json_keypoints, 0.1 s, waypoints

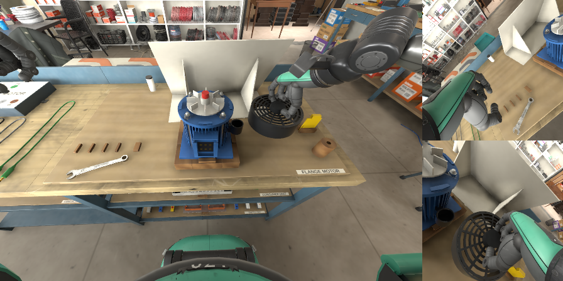R 465 -208 149, 0 0 -100, 97 25 0, 21, tips 17 22 107, 17 70 108, 6 44 63, -10 41 56, -22 42 51. L 380 325 273, -1 0 -100, -98 18 1, 13, tips 17 -27 106, 18 -67 108, 6 -43 74, -10 -40 66, -22 -39 59. Base. Head -2 43. Camera 144 -3 410, 63 -2 -78, -3 -100 0
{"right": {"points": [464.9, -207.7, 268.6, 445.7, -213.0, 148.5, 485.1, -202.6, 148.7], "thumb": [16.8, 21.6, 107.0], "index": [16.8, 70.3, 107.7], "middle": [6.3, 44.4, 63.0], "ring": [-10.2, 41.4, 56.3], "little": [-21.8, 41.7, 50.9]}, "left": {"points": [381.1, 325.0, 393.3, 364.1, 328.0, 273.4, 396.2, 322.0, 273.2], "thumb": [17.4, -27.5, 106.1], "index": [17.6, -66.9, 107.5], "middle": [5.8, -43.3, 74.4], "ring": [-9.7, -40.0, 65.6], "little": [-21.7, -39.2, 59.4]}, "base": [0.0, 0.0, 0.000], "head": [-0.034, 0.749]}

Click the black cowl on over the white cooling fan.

{"right": {"points": [462.9, -186.6, 320.2, 450.6, -190.0, 200.2, 475.9, -183.4, 200.3], "thumb": [18.8, 45.5, 96.9], "index": [21.7, 47.3, 95.7], "middle": [6.3, 44.4, 62.8], "ring": [-10.0, 43.3, 55.4], "little": [-21.1, 40.9, 51.4]}, "left": {"points": [381.1, 325.2, 393.7, 364.2, 328.1, 273.9, 396.4, 322.1, 273.6], "thumb": [17.3, -27.3, 106.2], "index": [17.6, -66.8, 107.5], "middle": [5.8, -43.4, 73.7], "ring": [-9.7, -40.1, 65.2], "little": [-21.6, -39.3, 59.5]}, "base": [0.8, 0.8, 0.000]}
